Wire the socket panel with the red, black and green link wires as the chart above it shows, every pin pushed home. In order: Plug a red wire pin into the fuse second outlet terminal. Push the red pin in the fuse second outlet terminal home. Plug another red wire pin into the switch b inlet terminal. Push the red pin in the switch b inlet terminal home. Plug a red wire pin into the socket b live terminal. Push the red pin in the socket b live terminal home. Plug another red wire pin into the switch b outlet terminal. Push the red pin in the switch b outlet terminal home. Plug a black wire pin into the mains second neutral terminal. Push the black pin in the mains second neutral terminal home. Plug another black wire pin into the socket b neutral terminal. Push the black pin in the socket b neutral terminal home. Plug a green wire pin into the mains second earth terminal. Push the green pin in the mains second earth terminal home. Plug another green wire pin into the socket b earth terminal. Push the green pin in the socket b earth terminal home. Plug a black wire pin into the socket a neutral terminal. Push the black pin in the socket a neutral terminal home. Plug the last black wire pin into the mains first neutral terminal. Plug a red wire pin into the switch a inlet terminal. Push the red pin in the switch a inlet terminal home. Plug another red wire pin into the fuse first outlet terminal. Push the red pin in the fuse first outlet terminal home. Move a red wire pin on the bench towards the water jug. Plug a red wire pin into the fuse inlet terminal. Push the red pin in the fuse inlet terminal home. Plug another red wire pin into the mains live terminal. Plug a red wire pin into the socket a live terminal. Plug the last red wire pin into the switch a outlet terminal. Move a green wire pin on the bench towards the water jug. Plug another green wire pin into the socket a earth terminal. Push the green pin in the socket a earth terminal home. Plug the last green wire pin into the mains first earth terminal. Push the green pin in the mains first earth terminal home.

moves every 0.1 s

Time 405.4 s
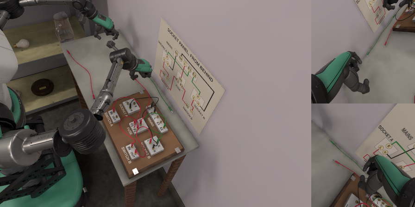C554 R498691418500600500577500564005t518532606i518561607m507544574r490540566l479539560e463636319 L453689480500600500400500492036t515489613i515418613m506456575r490460566l479461559e346656483

R495524520502499501500
R495531525502499501500
R494535529502499501500 L500500499
R493537531502499501500e500516530
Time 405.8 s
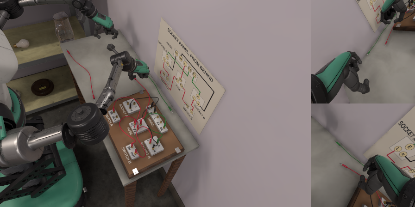C554 R495705430498600503576500565005t518532606i518561607m507544574r490540566l479539560e464642328 L452690481500600500400500492036t515489613i515418613m506456575r490460566l479461559e345656483

R493537530502499501500
R494534526502499501500
R495529521
R497522514501499500500
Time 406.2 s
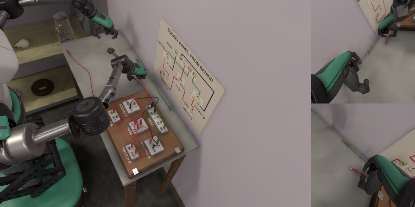C554 R492719441496600504575500566005t518532606i518561607m507544574r490540566l479539560e463649339 L452690482500600500400500492036t515489613i515418613m506456575r490460566l479461559e345657483

R497516509
R499509504
R499505501
hold
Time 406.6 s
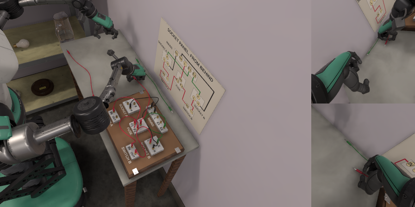C554 R491723442496600505575500566005t518532606i518561607m507544574r490540566l479539560e462653341 L452690482500600500400500492036t515489613i515418613m506456575r490460566l479461559e345657483

hold
hold
hold
R500499500
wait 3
R501502502
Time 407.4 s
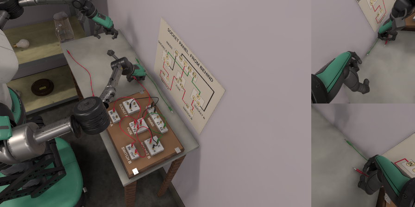C554 R492723442496600505575500566005t518532606i518561607m507544574r490540566l479539560e463653341 L452690482500600500400500492036t515489613i515418613m506456575r490460566l479461559e345657483

R502505503
R503507505501501500500
R503508505
R503509504e498504507
